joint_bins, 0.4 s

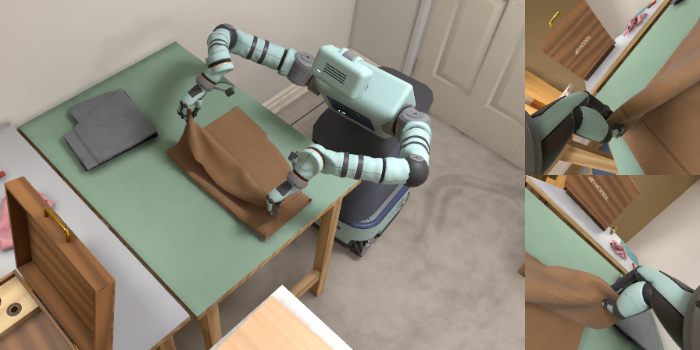R joints 138 90 -77 101 -139 102 -153, 671 -324 143, 17 -5 -98, 94 -30 18, 0, tips 15 35 103, 18 49 106, 1 46 105. L joints 137 59 -85 88 96 -73 72, 738 79 71, 16 -4 -99, -96 24 -16, 0, tips 15 -34 103, 19 -46 107, 4 -38 104. Torso joints 8. Base. Camera 1481 638 1392, -49 -39 -78, -64 77 1

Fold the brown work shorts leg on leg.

127 144 131 155 136 136 130 0 128 128 128 128 128 128 128 128 128 131 128 126 131 138 117 137 0 128 128 128 128 128 128 128 128 128 128 128 128 128
